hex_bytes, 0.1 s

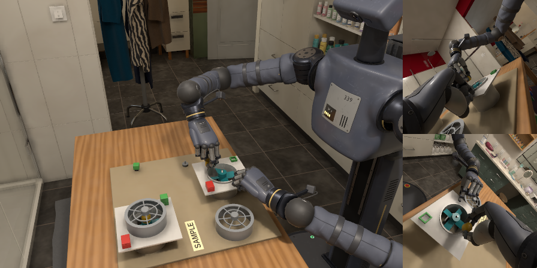R 13 636 880, -1 100 0, 44 0 -90, 16, tips 15 30 124, 24 63 125, 5 61 125, -10 43 56, -22 42 51. L 104 674 815, -51 64 57, 43 77 -48, 0, tips 21 -44 80, 17 -49 125, 6 -44 74, -10 -40 66, -22 -39 60. Base. Camera 757, -1 52 85, 100 2 0

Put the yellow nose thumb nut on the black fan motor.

86885D8107F8800763FBF800800800800800800800800800800800800800800800800800800800800800FFF800800800800800800800800800800800800800800800800800800
